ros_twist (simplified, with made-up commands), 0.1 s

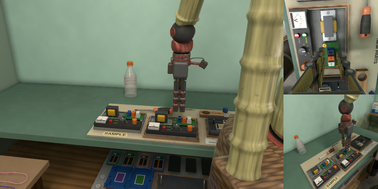R 546 72 982, 0 0 -100, 92 -38 0, 26. Base. Camera -277 392 1375, 91 -19 -37, -21 -98 -1

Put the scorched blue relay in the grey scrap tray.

twist: {linear: {x: 0.005, y: 0.009, z: -0.013}, angular: {x: 0.00, y: 0.00, z: 0.00}}
gripper: {position: 0.026}
cmd_vel: {linear: {x: 0.000, y: 0.000}, angular: {z: 0.00}}
